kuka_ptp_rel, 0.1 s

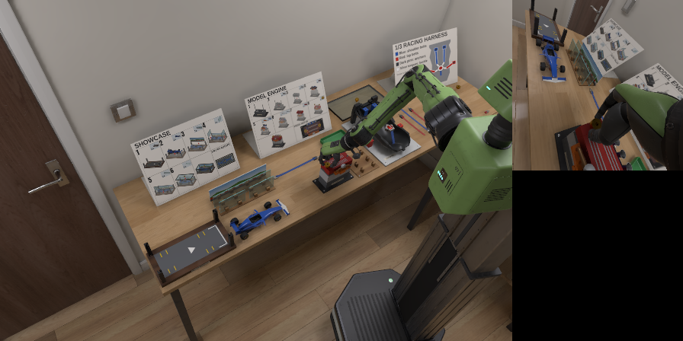R joints -49 66 109 -36 84, 289 -453 145, -1 -2 -100, 91 -40 0, 10, tips 16 29 124, 15 65 125, 7 43 73, -10 40 65. Torso joints 901. Base. Camera 747 606 1447, -9 -63 -77, -99 14 0

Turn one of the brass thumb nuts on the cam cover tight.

PTP_REL {A1 0.17, A2 -0.36, A3 0.09, A4 -0.93, A5 3.02}
GRIP(0.0)
SET_thumb({thumb_x 0.1, thumb_y 3.2, thumb_z -0.7})
SET_index({index_x 0.6, index_y -3.0, index_z -0.9})
SET_middle({middle_x 0.0, middle_y -0.4, middle_z -1.0})
SET_ring({ring_x 0.0, ring_y 0.1, ring_z -1.0})
